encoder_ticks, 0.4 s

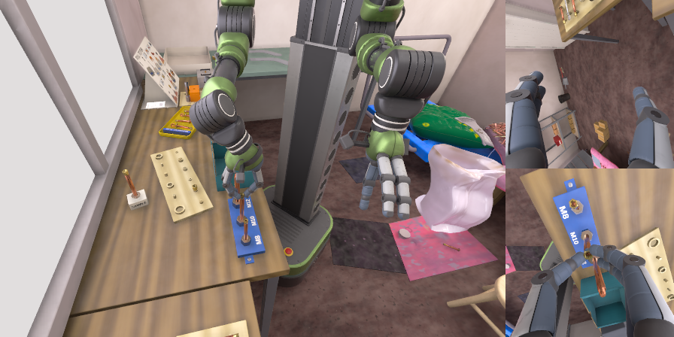R joints -34 17 64 36 -84 78, 443 94 139, 8 -3 -100, 65 -75 7, 10, tips 0 -14 146, 12 8 145, -12 18 147. L joints 29 -23 122 0 -94 1, 379 389 258, 62 35 -70, -61 -35 -71, 126, tips 0 75 145, 12 -74 147, -12 -74 147. Torso joints 829. Base. Camera 759 396 601, -58 -48 -65, -65 76 1
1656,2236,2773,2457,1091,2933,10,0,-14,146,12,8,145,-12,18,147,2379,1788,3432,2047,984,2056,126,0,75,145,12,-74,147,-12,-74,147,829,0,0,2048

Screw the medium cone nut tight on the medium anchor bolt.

1662,2237,2773,2455,1088,2929,0,0,8,134,12,-9,136,-12,18,147,2379,1788,3432,2047,984,2056,126,0,75,145,12,-74,147,-12,-74,147,829,0,0,2048
